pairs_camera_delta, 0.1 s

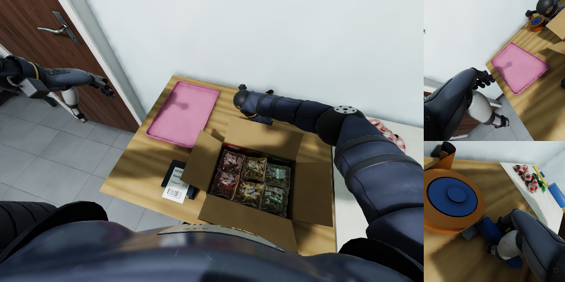R 219 -61 786, 1 55 84, 100 -7 4, 19, tips 15 27 124, 21 63 126, 4 59 125, -12 56 122, -27 58 109. L -324 -100 474, 0 50 87, -45 77 -44, 86, tips 15 3 124, 21 -97 125, 4 -97 125, -13 -98 121, -27 -96 106. Base. Head 7 60. Camera 669, 0 -50 -87

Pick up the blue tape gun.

R: position x=+3 y=-5 z=+3 rotation rx=+3.0 ry=-0.4 rz=+0.2 grip=-15 thumb thumb_x=+1 thumb_y=+10 thumb_z=-2 index index_x=+0 index_y=-9 index_z=-2 middle middle_x=+0 middle_y=-2 middle_z=-1 ring ring_x=+0 ring_y=+1 ring_z=+0 little little_x=+0 little_y=+0 little_z=+0 | L: position x=+0 y=+0 z=+0 rotation rx=-0.1 ry=-0.1 rz=+0.0 grip=+1 thumb thumb_x=+0 thumb_y=+0 thumb_z=+0 index index_x=+0 index_y=+0 index_z=+0 middle middle_x=+0 middle_y=+0 middle_z=+0 ring ring_x=+0 ring_y=+1 ring_z=+0 little little_x=-1 little_y=-2 little_z=+0 | base forward=+0 left=+0 turn_left=+0.0
